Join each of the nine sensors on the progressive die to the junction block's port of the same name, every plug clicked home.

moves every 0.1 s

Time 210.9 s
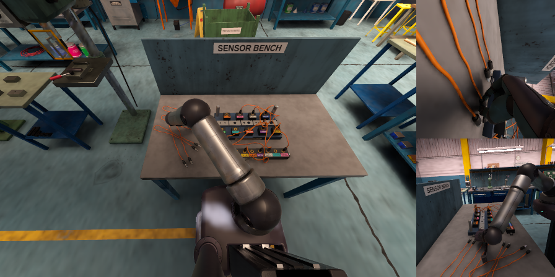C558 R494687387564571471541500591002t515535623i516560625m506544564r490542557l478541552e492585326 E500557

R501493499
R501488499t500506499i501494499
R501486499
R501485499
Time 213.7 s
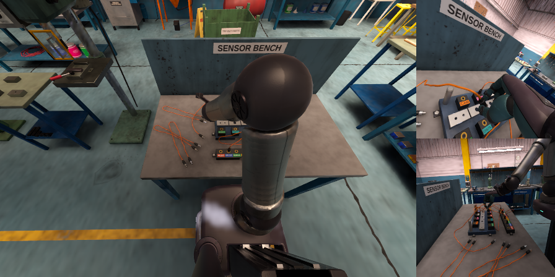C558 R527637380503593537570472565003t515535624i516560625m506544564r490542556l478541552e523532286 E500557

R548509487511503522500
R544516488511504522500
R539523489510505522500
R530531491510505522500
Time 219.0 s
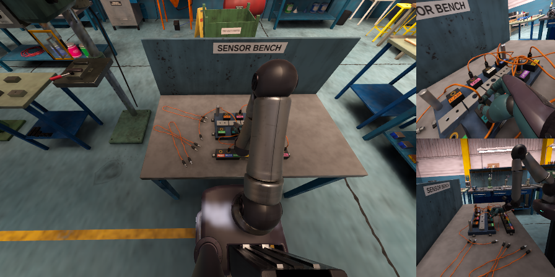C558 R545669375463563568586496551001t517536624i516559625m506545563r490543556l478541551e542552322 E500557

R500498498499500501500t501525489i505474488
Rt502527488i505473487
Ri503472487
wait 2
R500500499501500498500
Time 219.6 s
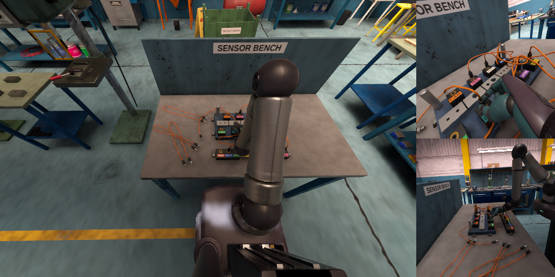C558 R545668375462564567586497551001t516536624i516559625m506545563r490543556l478541551e542552321 E500557

R499502499503500495500
R499503498505500493500i504473488
R499505498505500492500t501520493i503479492
R499505498504500493500t501523491i503476490
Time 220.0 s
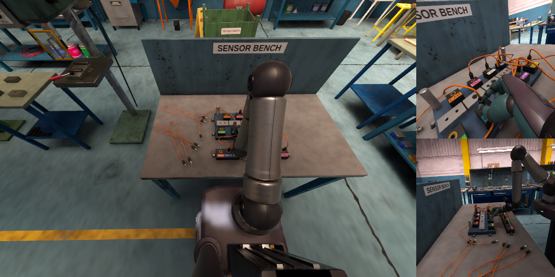C558 R545669375467563570586489551001t517537624i517560626m506545563r490543556l478541551e540555324 E500557

R499505499503500494500t501525489i504473488
R499505499502500496500t501527488i505471486
Ri503470486
hold
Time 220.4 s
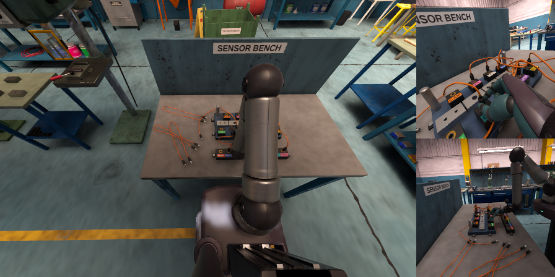C558 R545669375470562572585483550000t519538624i515560626m506545563r490543556l478541551e537557327 E500557

hold
hold
R500502499497500504500
R501500500494500508500
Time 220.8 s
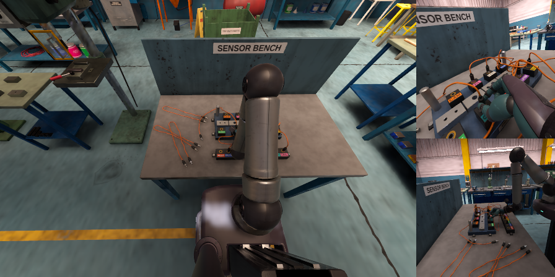C558 R545669375469562572585484550000t518538624i516560626m506545563r490543556l478541551e538557326 E500557

R502499500493500511500
R502498499493500510500
hold
hold
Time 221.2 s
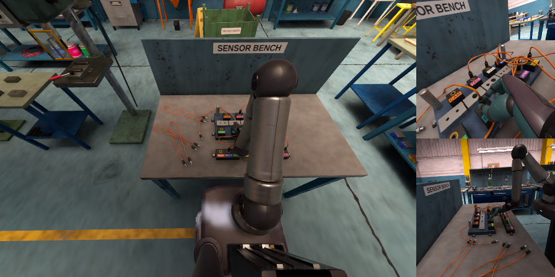C558 R545669375463564568586496551000t517537624i516560626m506545563r490543556l478541551e542552322 E500557

Rt501524490i505473488
R500500498500500501500t502527488i506471486
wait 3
Rt502524489i505473488m500499501r500500501l500500501
Rt500512495i503485494m500498504r500498504l501500503
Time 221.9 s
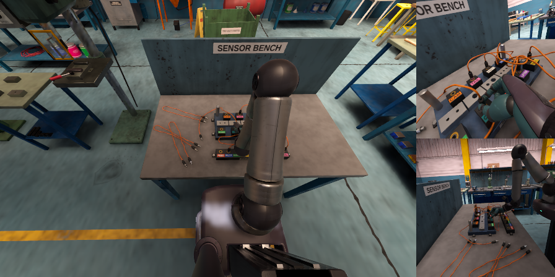C558 R545669375463563568586497551000t516537624i515560626m506545563r490543556l478541551e542552321 E500557

Rt499497500i500500499m500500506r500498507l501498506
Rt499492500i499505499m500499506r500498508l501498507
R500499499t499491501i499505500m500500504
Rt499493500i499504500r500499503l501499503
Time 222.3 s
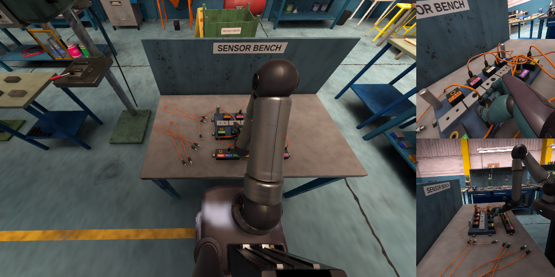C558 R545669375462564567586497551006t516532624i515563625m507544569r490541563l478539557e542552321 E500557

Rt499498500i499501500m500500502r500500502l501500502
Rm500500502
R503495496t500501500i500499500m500500502l500500501
R505488491m500500502l500500501
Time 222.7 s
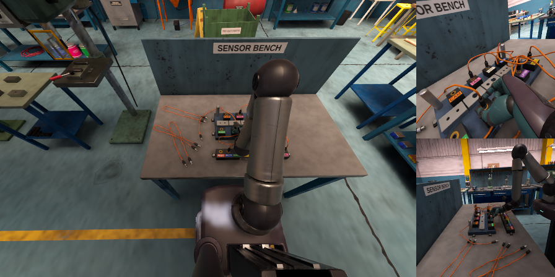C558 R545668375462564567586497551011t515528624i515565625m507544572r490541566l479539560e542552321 E500557

R506477487497500499500m499500502
R504466486493501496500
R501458489489503493500m500500501l500500499
R496454493485504491500m500500501
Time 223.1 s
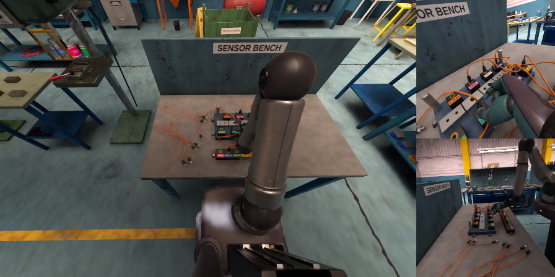C558 R546659371466569564587497550010t515529624i515565625m506543573r490541566l479539560e540540307 E500557

R490456497484504491500
R483462500485503493500e473476437
R479470501487502495500e477486454
R478476502488502495500
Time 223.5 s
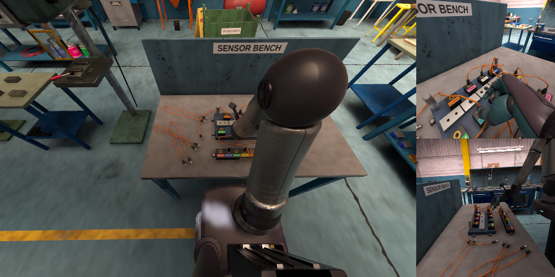C558 R543646370476582552588497547010t515529624i515565625m506543574r490541566l478539560e532530285 E500557

R475480503488502495500
R470484503486502494500e498498490
R465487503485503493500e501500500
R459491503482503492500
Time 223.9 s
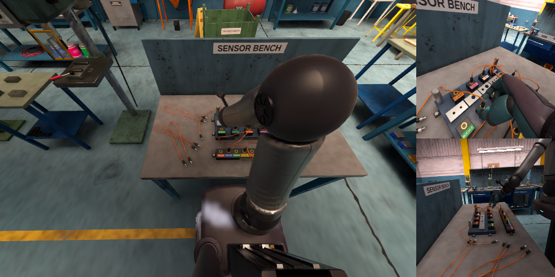C558 R534640372483590540589497545010t515529624i515565625m506543574r490541566l478539560e530529280 E500557

R453495503480504492500
R449498504478504492500
R447501504478504492500
R448506504478503492500
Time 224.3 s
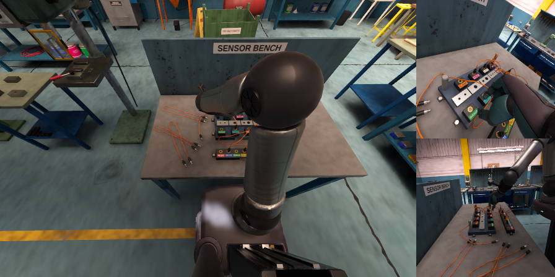C558 R520639372493597522591498541010t515529624i515565625m506543574r490541566l478539560e525532288 E500557

R450511504478503492500
R454519504478504492500
R458527504479504492500
R465535503479504492500
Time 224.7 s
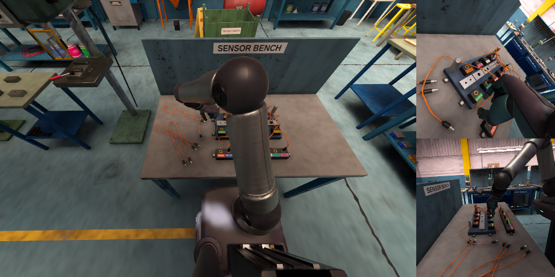C558 R502645373504600493593499537010t515529624i515565625m506543574r490541566l478539560e515542303 E500557

R473541503479504492500
R480546503478504493500e470555545
R485549503479503493500
R488548503480503494500
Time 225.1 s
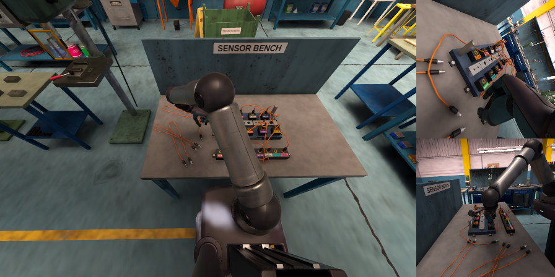C558 R494660373512594468594499533010t515529624i515565625m506543574r490541566l478539560e505560319 E500557

R490546502481503494500
R493541502484503496500
R495536501488502497500
R497529500493501498500
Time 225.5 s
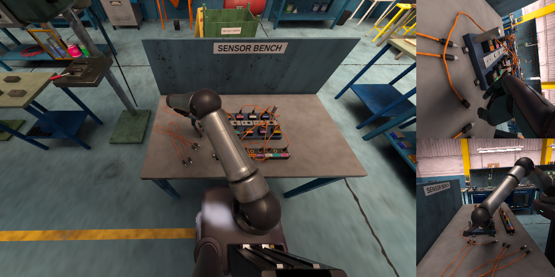C558 R491672374516586451595500530010t515529624i515565625m506543574r490541566l478539560e500579329 E500557

R499523499
R500514499
hold
hold
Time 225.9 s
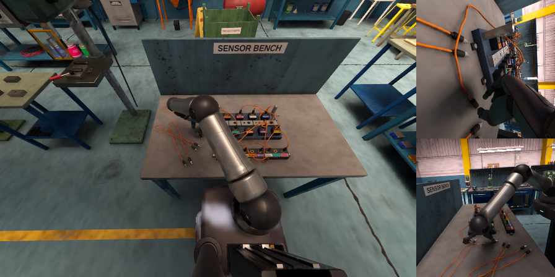C558 R490680374517583447595500530010t515529624i515565625m506543574r490541566l478539560e499586331 E500557

hold
hold
R502504497
R503509495
R503514494e497506500
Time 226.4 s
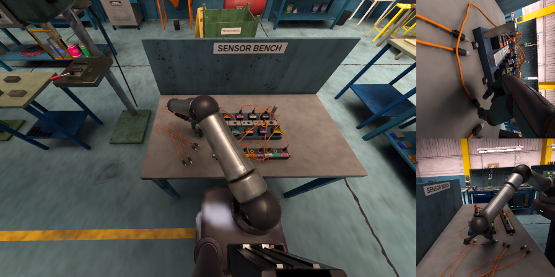C558 R490681373517583447595500530010t515529624i515565625m506543574r490541566l478539560e499586331 E500557

R503515494e496508501
R503513495e498508502
R502510496e501507503
hold
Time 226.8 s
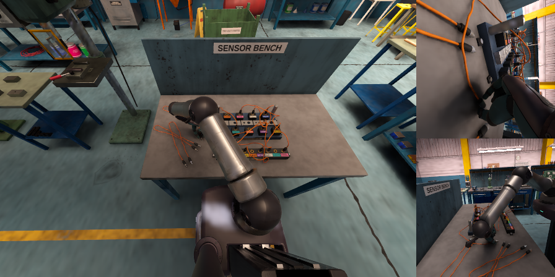C558 R491686372517583447595500530010t515529624i515565625m506543574r490541566l478539560e499588331 E500557

R501503498
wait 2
R501500499t501504500i501495500
hold
Rt501505500
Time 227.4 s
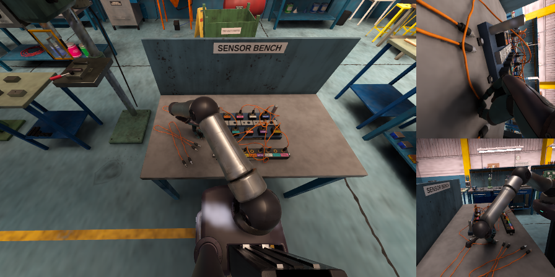C558 R491686372517583447595500530008t515530624i515564626m506543574r490541566l478539560e499588332 E500557

Rt500504500i500494500
Rt500504500i501494500
Rt500504500i501493500
Rt500504499i501493498r500500499
